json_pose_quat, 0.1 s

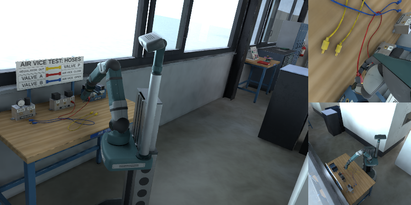R 202 -580 92, -40 -71 -58, 82 1 -58, 4, tips 19 32 106, 20 56 108, 7 45 63. Base. Camera 319 1305 861, -30 -88 -36, -95 27 15
{"arm": {"position": [0.202, -0.580, 0.092], "rotation": [0.064, 0.536, 0.708, -0.455], "gripper": 0.004, "thumb": [0.019, 0.032, 0.106], "index": [0.020, 0.056, 0.108], "middle": [0.007, 0.045, 0.063]}, "base": [0.000, 0.000, 0.000]}

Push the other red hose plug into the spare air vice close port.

{"arm": {"position": [0.184, -0.604, 0.088], "rotation": [0.046, 0.469, 0.742, -0.477], "gripper": 0.000, "thumb": [0.018, 0.034, 0.103], "index": [0.021, 0.048, 0.103]}}
